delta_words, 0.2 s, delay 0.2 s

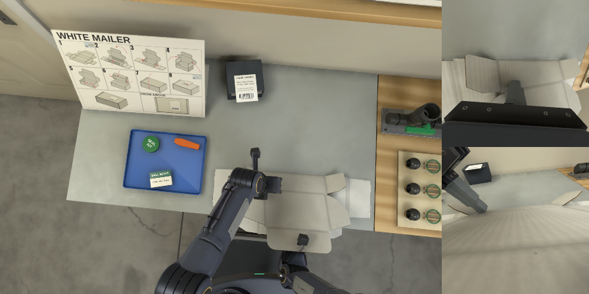R 229 1061 -32, 8 46 88, 100 0 -9, 60. L 159 1028 33, 43 90 -1, 90 -43 -8, 0. Base. Camera 1078, 0 99 15, 100 0 0

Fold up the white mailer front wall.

R right 1 down 8 near 1 tipnear 2 L right 2 down 12 near 8 tipnear 2 B500500500
